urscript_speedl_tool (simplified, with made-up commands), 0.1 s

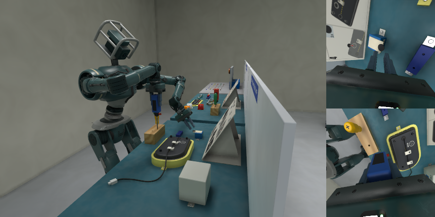R -51 261 1137, 0 100 0, 86 -1 -51, 42. L 177 457 1254, 53 82 -20, -77 57 29, 19. Base. Camera 524, -1 25 97, 100 4 0

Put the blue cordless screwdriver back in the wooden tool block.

right: speedl(in_tool([0.068, -0.153, 0.025, 0.04, 0.03, -0.47]), a=5)
right: rq_move(181)
left: speedl(in_tool([0.000, 0.000, 0.000, 0.00, 0.00, 0.00]), a=5)
left: rq_move(211)
set_base([0.000, 0.000, 0.00])
